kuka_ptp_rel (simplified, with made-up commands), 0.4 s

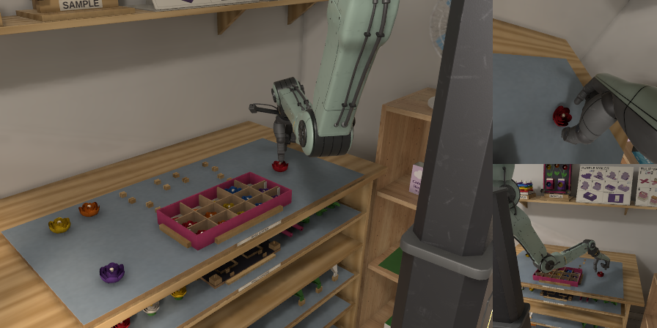R joints 41 19 77 -14 -61 23, 542 -433 932, 0 0 -100, 48 -88 0, 41, tips 19 15 149, 19 97 150, 8 53 90, -13 49 80. Torso joints 824. Base. Camera -256 697 1506, 59 -70 -41, -77 -64 0

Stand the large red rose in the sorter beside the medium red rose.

PTP_REL {A1 0.60, A2 0.85, A3 -1.90, A4 0.24, A5 1.15, A6 -0.37}
